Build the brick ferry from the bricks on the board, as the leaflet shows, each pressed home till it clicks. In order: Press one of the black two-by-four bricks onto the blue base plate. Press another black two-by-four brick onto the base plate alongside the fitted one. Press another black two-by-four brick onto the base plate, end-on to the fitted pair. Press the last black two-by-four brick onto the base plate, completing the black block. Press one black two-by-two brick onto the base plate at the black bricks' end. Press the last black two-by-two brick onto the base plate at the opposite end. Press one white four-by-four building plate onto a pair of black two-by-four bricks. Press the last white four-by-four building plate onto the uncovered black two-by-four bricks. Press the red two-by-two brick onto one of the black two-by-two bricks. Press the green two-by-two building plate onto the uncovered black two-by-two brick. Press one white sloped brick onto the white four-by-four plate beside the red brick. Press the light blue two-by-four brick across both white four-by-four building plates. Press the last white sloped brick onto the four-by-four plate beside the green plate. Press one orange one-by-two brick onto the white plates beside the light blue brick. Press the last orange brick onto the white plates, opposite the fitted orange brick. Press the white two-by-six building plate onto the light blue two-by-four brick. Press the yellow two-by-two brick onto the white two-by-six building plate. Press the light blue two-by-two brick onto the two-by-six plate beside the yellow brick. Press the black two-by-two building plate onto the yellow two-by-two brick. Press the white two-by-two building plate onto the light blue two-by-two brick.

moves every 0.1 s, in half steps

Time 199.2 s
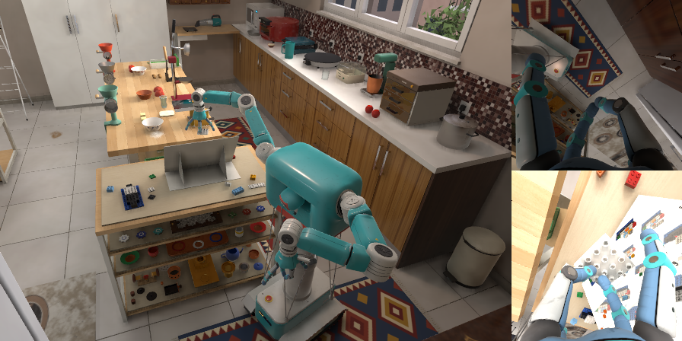C534 R428741706499600500508500400008t500490623i579500620m500511623r420500619e499688681 L538753453500600500544500410000t500505623i587500616m500495622r414500616e609711430

hold
hold
hold
B503500500
B513500500
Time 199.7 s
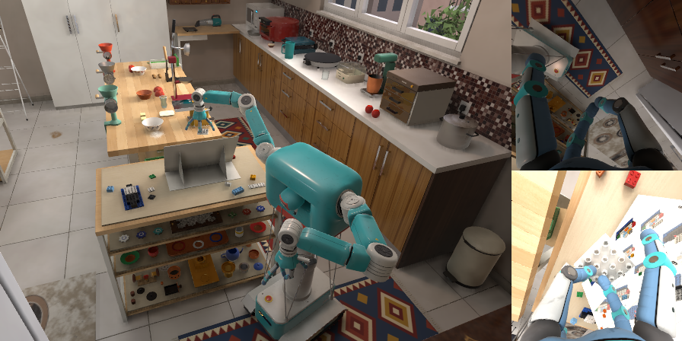C534 R428741706499600500508500400008t500490623i579500620m500511623r420500619e499688680 L538753452500600500544500410000t500505623i587500616m500495622r414500616e608711429

L501502497 B525500500
B537500500
B548500500
B557500500
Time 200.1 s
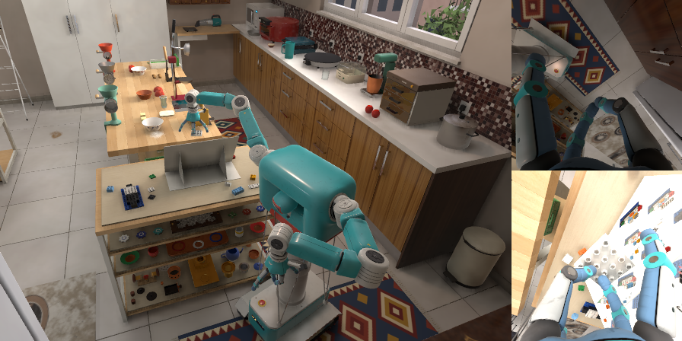C534 R417741698498600500508500400008t500490623i579500620m500511623r420500619e487688671 L526752444499600500543500410000t500505623i587500616m500495622r414500616e595711420

B561500500
B562500499
B560500500
B555501501
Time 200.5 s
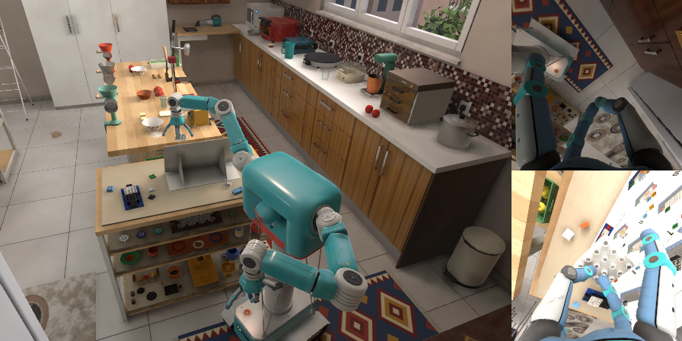C534 R397739680498600501507501400008t500490623i579500620m500511623r420500619e465689656 L505753425499600501543501410000t500505623i587500616m500495622r414500616e573711404

B547501501
B536501501
B522501500
B509501500
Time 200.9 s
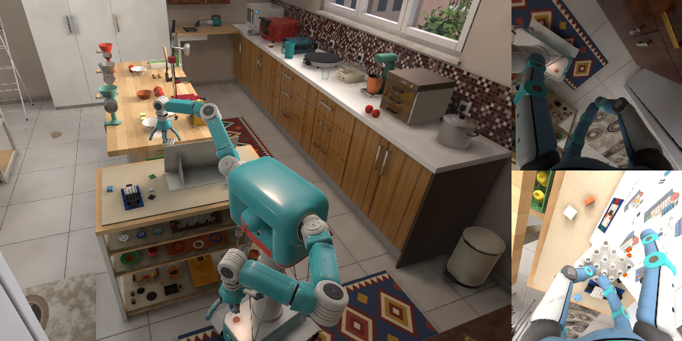C534 R383741671499600500507501400008t500490623i579500620m500511623r420500619e451689646 L492753417500600500543500410000t500505623i587500616m500495622r414500616e560711395

hold
hold
hold
hold
